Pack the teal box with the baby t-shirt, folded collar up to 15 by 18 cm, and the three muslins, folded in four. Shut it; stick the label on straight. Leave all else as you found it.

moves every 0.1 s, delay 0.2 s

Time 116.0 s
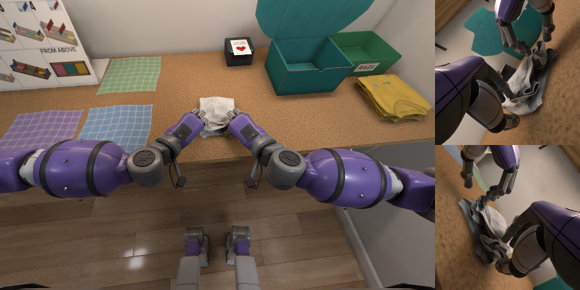C562 R516600321500575566434451556030t515525624i521569625m504570625r487570622e606568260 L483601321500575566433549445029t515475624i521431625m504431625r487430621e393558268 E500562

R506477498486500500500 L495477498487500500500e493475505
R506478503486501500500 L496478502486500500500e495474507
R505481508487501500500 L497481506487499500500e498476509
R505484513488501501500 L497484512488499499500
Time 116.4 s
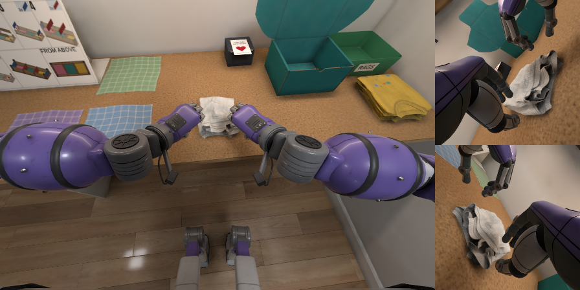C562 R518592318500585553434461564030t515525624i521569625m504570625r487570622e609561263 L481592319500585553433539437029t515475624i521431625m504431625r487430621e390550269 E500562

R505485517488501501500 L495485517488498499500
R505486522489501501500 L494486522488498500500
R504488526489501501500 L494487525489499500500
R503490524491501501500e496485514 L495490524491499499500
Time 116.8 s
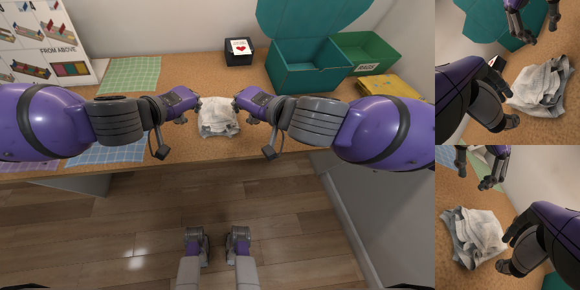C562 R520586323500593537435472571030t515525624i521569625m504570625r487570622e610552269 L479586324500593537434528430029t515475624i521431625m504431625r487430621e389540272 E500562

R502494517494501500500e496489511 L497494517494499499500
R501497509497501500500 L498497509497500500500
L499499502499500500500
R500500500
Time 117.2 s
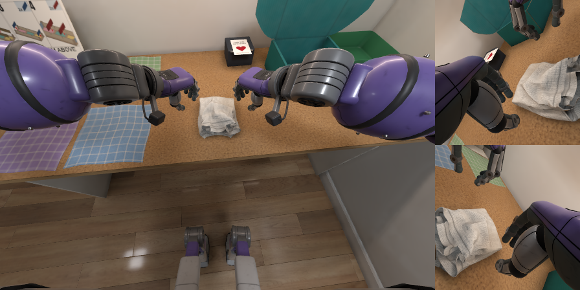C562 R522582332500596526436480574030t515525624i521569625m504570625r487570622e608546275 L478582332500596526435520426029t515475624i521431625m504431625r487430621e391534276 E500562

hold
hold
hold
R509498497498501500500t500498500i500502500m500502500r500502500 L503501504498497500500t500503500i500498500m500498500r500498500
R518496494495502500500 L506501509496495500500
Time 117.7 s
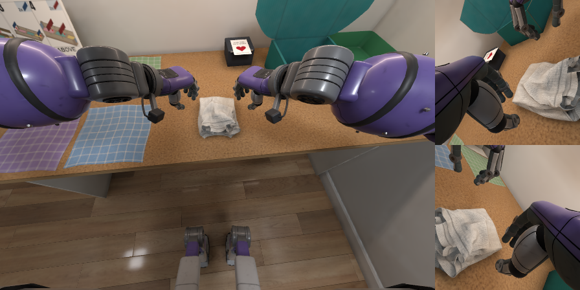C562 R522582332500597526436480574030t515525624i521569625m504570625r487570622e608546275 L477582332500597526435520426029t515475624i521431625m504431625r487430621e391533276 E500562

R528493492494504501500 L509500512494492499500
R532492490493505501500 L510500514493490499500e519497520
R535492488492506501500 L512501515492489500500e521496522
R535493488491506501500 L512502516492489500500e522498521
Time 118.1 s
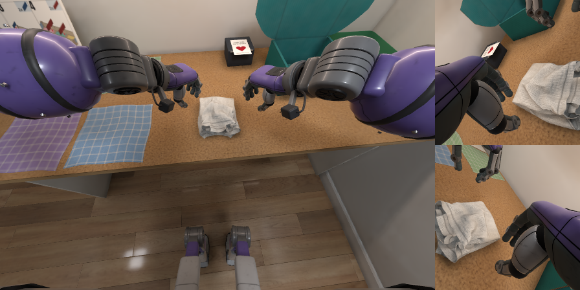C562 R530580329500598520440484578033t515523624i521571625m504571625r487572622e612543271 L480582336499598519442515420034t515478624i521429625m504429625r487428621e394534280 E500562

R535494487491505501500 L512503517492489499500e523498520
R534494487492505500500 L512504517492489499500e522499518
R535494486493506500500 L513504517493489500500
R535495486493506501500 L513504516493489500500
